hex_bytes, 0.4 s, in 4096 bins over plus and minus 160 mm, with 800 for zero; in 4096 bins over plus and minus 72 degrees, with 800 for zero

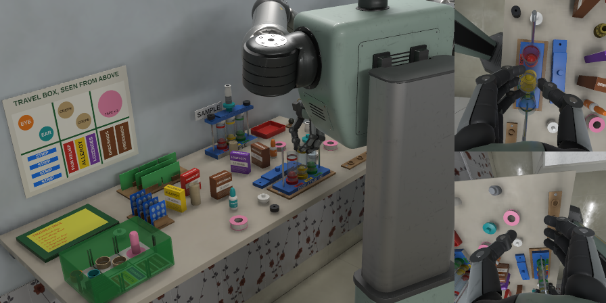R 356 720 1770, -1 100 0, 68 1 -74, 47, tips 0 -33 145, 23 31 146, 0 31 147, -23 31 146. L 182 735 1574, -28 91 -31, -69 4 73, 27, tips 0 20 144, 23 -17 145, 0 -24 146, -23 -14 145. Base. Camera 1759, -3 42 91, 100 6 0

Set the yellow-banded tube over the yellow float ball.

800800800800800800A048008008008008008008008008008008008008047EE7E4800800800E85800800800800800800800800800800800800800800800
